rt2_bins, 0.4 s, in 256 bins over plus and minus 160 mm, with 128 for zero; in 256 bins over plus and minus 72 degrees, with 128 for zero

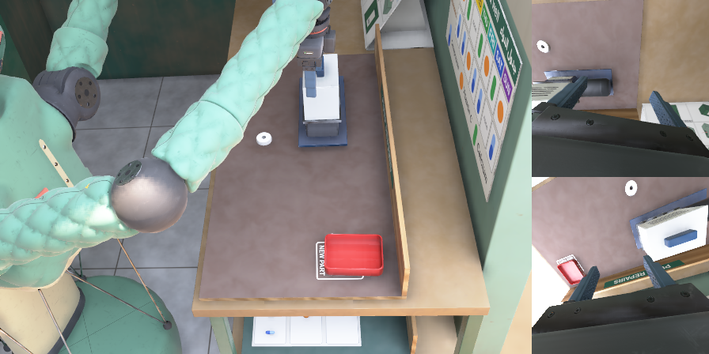R 696 296 274, -1 0 -100, -13 99 0, 78. L 534 619 238, 0 0 -100, 0 100 0, 110. Camera 1005 -724 1125, -27 62 -73, 95 31 -9

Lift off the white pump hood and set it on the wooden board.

0 125 197 125 128 127 135 74 128 128 128 128 128 128 0
